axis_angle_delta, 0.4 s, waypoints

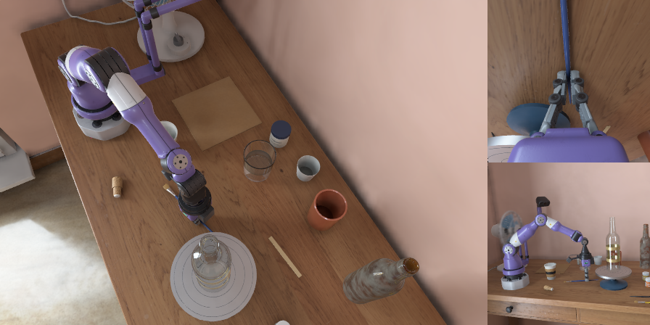R 384 100 764, 0 0 -100, -30 95 0, 5. Camera 657 28 1605, -38 25 -89, 48 88 5

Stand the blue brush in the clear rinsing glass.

position: 0.1 1.3 5.2; rotation: 0.28 -0.93 0.22 6.6; gripper: 0.0
